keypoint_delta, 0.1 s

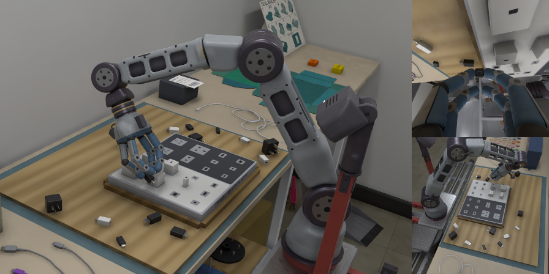R -65 674 1126, 48 78 -41, 64 0 77, 13, tips 18 -15 146, 18 13 147, -18 10 146, -18 -10 145. Base. Camera 789, 5 45 89, 99 -11 0

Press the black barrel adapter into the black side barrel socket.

R561479523474530544456530526t500503499i500495498m500499499r500501499 B500500500
